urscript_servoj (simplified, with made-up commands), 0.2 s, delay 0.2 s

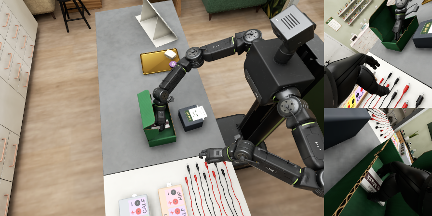R joints 71 14 -84 54 101 -48 -67, 629 1 20, 24 0 -97, 1 100 0, 50, tips 13 8 105, 20 71 105, 5 71 105, -9 36 47, -18 35 43. L joints 38 89 -40 132 68 -50 29, 441 293 171, 8 -3 -100, -94 34 -9, 60, tips 12 -3 104, 20 -76 105, 5 -75 105, -8 -34 56, -18 -33 50. Torso joints 693. Base. Camera 679 547 1156, -6 -50 -86, -98 20 -4
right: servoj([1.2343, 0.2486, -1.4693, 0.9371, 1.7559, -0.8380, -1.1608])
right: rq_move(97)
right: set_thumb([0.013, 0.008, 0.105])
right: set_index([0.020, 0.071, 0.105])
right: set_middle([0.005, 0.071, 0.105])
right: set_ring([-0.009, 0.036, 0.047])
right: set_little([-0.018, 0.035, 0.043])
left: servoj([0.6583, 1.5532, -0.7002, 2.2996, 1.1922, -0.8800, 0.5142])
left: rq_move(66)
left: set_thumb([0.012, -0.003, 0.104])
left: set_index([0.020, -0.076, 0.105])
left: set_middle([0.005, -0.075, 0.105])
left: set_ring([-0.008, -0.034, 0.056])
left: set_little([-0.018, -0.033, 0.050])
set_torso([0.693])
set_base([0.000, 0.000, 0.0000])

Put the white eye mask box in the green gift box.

right: servoj([1.2332, 0.2459, -1.4690, 0.9327, 1.7560, -0.8375, -1.1633])
right: rq_move(80)
right: set_thumb([0.013, 0.005, 0.105])
right: set_index([0.020, 0.074, 0.105])
right: set_middle([0.005, 0.074, 0.106])
right: set_ring([-0.009, 0.035, 0.047])
right: set_little([-0.018, 0.034, 0.044])
left: rq_move(65)
left: set_little([-0.018, -0.033, 0.049])
